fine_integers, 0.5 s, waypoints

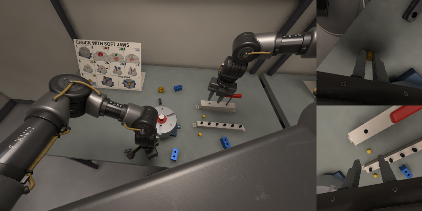R 421 -420 972, 1 0 -100, -62 -78 -1, 36. L 305 -33 837, 0 0 -100, 99 13 0, 15. Base. Head -17 56. Camera 118 -22 1510, 54 -17 -82, -30 -96 0
42134,-42043,97198,-29622,10354,-146,3633,30491,-3293,83688,20672,23585,-10,1452,0,0,0,-3011,9700

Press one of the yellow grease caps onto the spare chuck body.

42148,-42041,97212,-29622,10354,-145,3633,36464,-4588,92138,20678,23587,-12,0,0,0,-3,-3004,9699
